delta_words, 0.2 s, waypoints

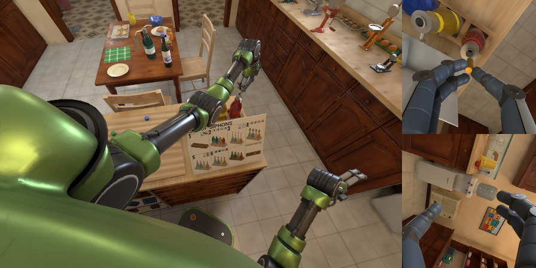R 605 636 162, 94 24 25, 12 -91 41, 80, tips 0 -49 145, 12 47 146, -12 48 146. L 237 592 669, -9 99 -7, 80 11 58, 2, tips 0 11 146, 12 -11 147, -12 -5 146. Base. Camera 885, 0 85 53, 100 0 0

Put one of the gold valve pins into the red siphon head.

R right 0 tipaway 0 open 1t500499500i500500500m500501500 L left 4 away 2 close 2t500496499i500506498m500500500 B500500500
